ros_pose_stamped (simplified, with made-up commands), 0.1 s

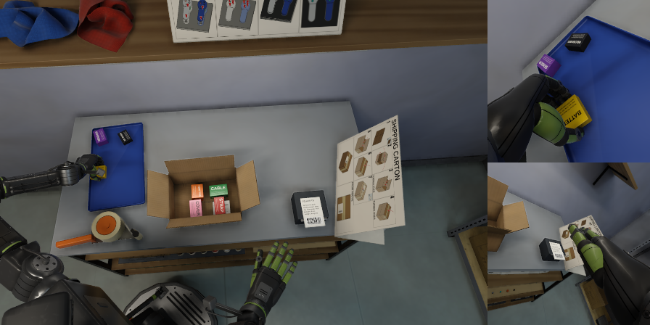R 437 -220 298, 29 5 -95, 93 20 30, 30, tips 55 104 74, 27 144 97, 4 154 102, -18 145 97, -40 122 85. L 340 572 26, 0 0 -100, -73 -69 0, 48, tips 16 -12 125, 21 -76 125, 4 -74 126, -13 -72 121, -27 -90 109. Base. Camera 314 -238 1237, 34 28 -90, 66 -75 1
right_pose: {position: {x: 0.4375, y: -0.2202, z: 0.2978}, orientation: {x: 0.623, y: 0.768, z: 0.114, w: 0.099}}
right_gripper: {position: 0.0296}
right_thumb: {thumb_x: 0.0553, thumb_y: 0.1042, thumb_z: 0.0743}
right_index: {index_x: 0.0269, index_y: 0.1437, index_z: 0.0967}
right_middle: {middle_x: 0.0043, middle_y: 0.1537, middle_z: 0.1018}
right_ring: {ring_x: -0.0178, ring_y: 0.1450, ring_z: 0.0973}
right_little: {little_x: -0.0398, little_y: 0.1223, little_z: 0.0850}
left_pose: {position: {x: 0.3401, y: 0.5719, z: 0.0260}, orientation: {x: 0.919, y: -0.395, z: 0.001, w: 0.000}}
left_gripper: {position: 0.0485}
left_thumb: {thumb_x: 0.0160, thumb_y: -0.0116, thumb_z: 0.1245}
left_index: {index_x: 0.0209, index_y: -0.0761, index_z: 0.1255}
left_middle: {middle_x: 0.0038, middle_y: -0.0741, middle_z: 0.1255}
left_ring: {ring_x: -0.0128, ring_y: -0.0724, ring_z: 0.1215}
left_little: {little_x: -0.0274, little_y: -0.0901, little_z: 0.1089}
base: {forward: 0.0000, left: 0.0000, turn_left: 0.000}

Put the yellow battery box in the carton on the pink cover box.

right_pose: {position: {x: 0.4378, y: -0.2197, z: 0.2980}, orientation: {x: 0.623, y: 0.768, z: 0.115, w: 0.098}}
right_gripper: {position: 0.0298}
right_thumb: {thumb_x: 0.0550, thumb_y: 0.1042, thumb_z: 0.0744}
right_index: {index_x: 0.0268, index_y: 0.1432, index_z: 0.0963}
right_middle: {middle_x: 0.0043, middle_y: 0.1540, middle_z: 0.1014}
right_ring: {ring_x: -0.0173, ring_y: 0.1447, ring_z: 0.0975}
right_little: {little_x: -0.0400, little_y: 0.1227, little_z: 0.0845}
left_pose: {position: {x: 0.3452, y: 0.5615, z: 0.0732}, orientation: {x: 0.910, y: -0.415, z: 0.001, w: 0.001}}
left_gripper: {position: 0.0335}
left_thumb: {thumb_x: 0.0155, thumb_y: -0.0274, thumb_z: 0.1225}
left_index: {index_x: 0.0209, index_y: -0.0716, index_z: 0.1248}
left_middle: {middle_x: 0.0041, middle_y: -0.0678, middle_z: 0.1242}
left_ring: {ring_x: -0.0126, ring_y: -0.0690, ring_z: 0.1207}
left_little: {little_x: -0.0273, little_y: -0.0903, little_z: 0.1090}
base: {forward: 0.0000, left: 0.0001, turn_left: 0.000}
